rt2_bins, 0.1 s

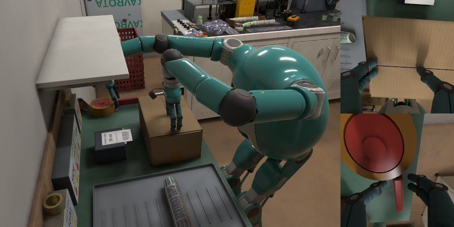R 612 -375 48, -23 1 -97, -8 -100 1, 44, tips 0 -31 145, 12 30 147, -12 30 147. L 454 22 155, 0 1 -100, -8 -100 -1, 84, tips 0 51 146, 12 -50 147, -12 -50 147. Base. Camera 720 791 727, -27 -79 -56, -95 32 0

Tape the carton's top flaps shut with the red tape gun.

0 128 128 127 128 128 128 165 128 128 128 128 128 128 128 128 128 128 128 128 128 128 128 115 128 128 128 128 128 128 128 128 128 128 128 128
